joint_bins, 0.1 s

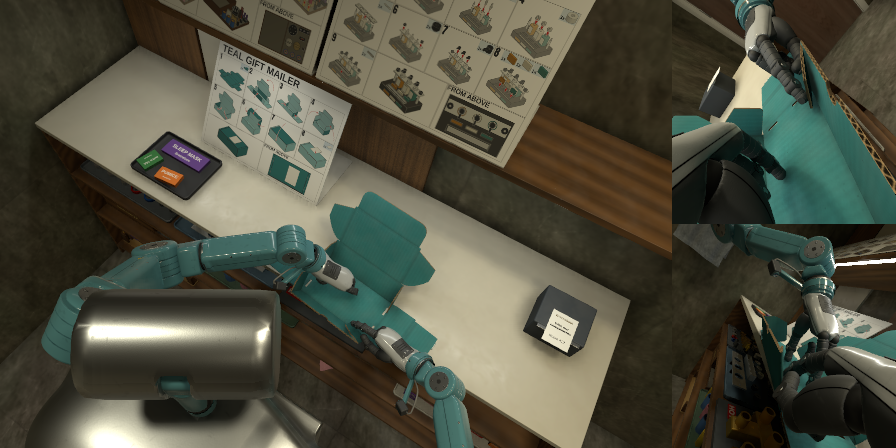R joints 21 40 -39 96 97 -41 -60, 414 -103 797, 4 46 -89, 39 81 43, 0, tips 33 78 94, 29 112 121, 5 40 64. L joints 45 24 -56 94 50 -57 -33, 492 38 817, 25 4 -97, -20 98 -1, 46, tips 13 -5 124, 14 -87 126, 6 -44 73. Torso joints 312. Base. Camera 17 -193 1945, 47 25 -85, 53 -84 5

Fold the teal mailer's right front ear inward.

128 128 128 128 128 128 128 0 128 128 128 128 127 128 128 128 128 128 128 128 128 128 128 128 125 128 128 128 128 128 128 128 128 128 128 128 128 128
